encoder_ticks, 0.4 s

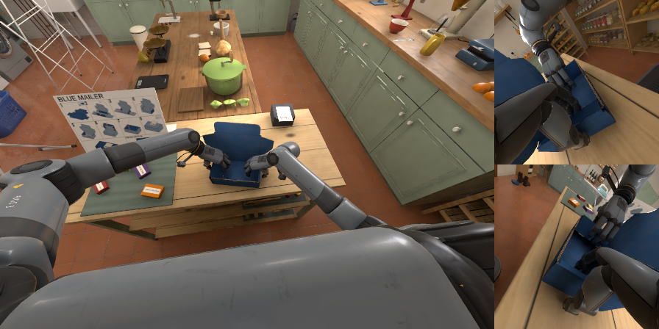R joints 6 26 -30 100 51 -62 -44, 471 -104 798, 1 2 -100, 34 94 2, 53, tips 17 13 124, 27 82 125, 6 82 125, -16 81 121. L joints 53 45 -76 85 106 -47 -67, 512 73 827, 0 -2 -100, 16 99 -2, 46, tips 17 -15 124, 26 -75 124, 6 -79 124, -15 -76 121. Torso joints 753. Head -8 59. Camera 114 -9 1493, 51 -7 -85, -14 -99 0
2113,2348,1712,3186,2626,1343,1552,53,17,13,124,27,82,125,6,82,125,-16,81,121,2653,2558,1178,3018,3253,1516,1285,46,17,-15,124,26,-75,124,6,-79,124,-15,-76,121,753,1957,2717

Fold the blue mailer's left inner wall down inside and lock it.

2121,2343,1702,3166,2613,1341,1557,56,17,13,124,27,79,125,6,89,126,-16,82,121,2647,2532,1183,2966,3259,1490,1241,35,17,-23,123,26,-72,124,6,-77,124,-15,-73,121,753,1957,2717
